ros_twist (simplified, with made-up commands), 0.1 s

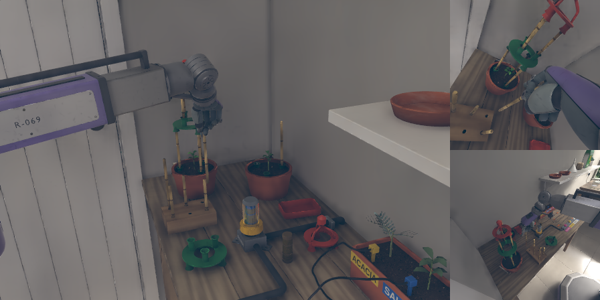R 694 -75 242, 0 0 -100, 76 64 0, 0, tips 25 70 89, 21 93 122, 7 33 99, -8 26 81, -18 28 71. Base. Camera -65 -865 639, 68 63 -37, 67 -74 -5

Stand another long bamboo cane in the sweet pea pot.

twist: {linear: {x: 0.230, y: -0.054, z: 0.024}, angular: {x: 0.00, y: 0.00, z: 0.00}}
gripper: {position: 0.000}
thumb: {thumb_x: 0.000, thumb_y: 0.000, thumb_z: 0.000}
index: {index_x: 0.000, index_y: 0.000, index_z: 0.000}
middle: {middle_x: 0.000, middle_y: 0.000, middle_z: 0.000}
ring: {ring_x: 0.000, ring_y: 0.000, ring_z: 0.000}
little: {little_x: 0.000, little_y: 0.000, little_z: 0.000}
cmd_vel: {linear: {x: 0.000, y: 0.000}, angular: {z: 0.00}}
